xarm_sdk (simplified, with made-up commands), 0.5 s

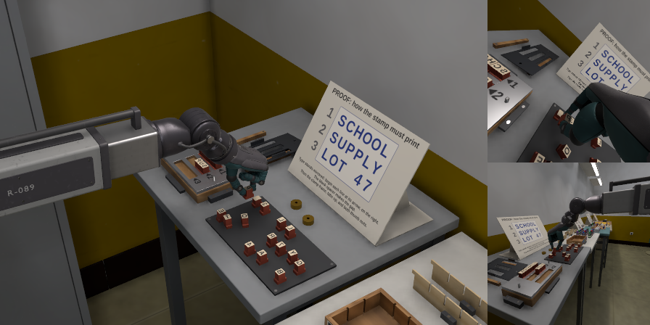R 714 96 67, 0 0 -100, 99 13 0, 0, tips 15 37 121, 16 63 122, 7 33 70, -8 29 65, -17 31 57. Base. Camera 237 -1026 963, 32 76 -56, 91 -41 -4
arm.set_servo_cartesian([713.7, 96.5, 67.0, -180.0, -0.2, 97.3])
arm.set_gripper_position(0)
arm.move_thumb(15.4, 37.2, 121.1)
arm.move_index(15.6, 63.1, 122.3)
arm.move_middle(7.0, 32.7, 69.8)
arm.move_ring(-7.7, 28.8, 64.6)
arm.move_little(-16.9, 30.9, 56.8)
base.move(0.0, 0.0, 0.0)

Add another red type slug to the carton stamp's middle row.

arm.set_servo_cartesian([685.0, 212.0, 86.4, -179.6, -0.4, 96.8])
arm.move_thumb(17.1, 49.1, 116.8)
arm.move_index(17.6, 51.9, 119.7)
arm.move_middle(7.0, 32.8, 69.5)
arm.move_ring(-7.9, 29.1, 63.5)
arm.move_little(-16.5, 31.0, 57.5)
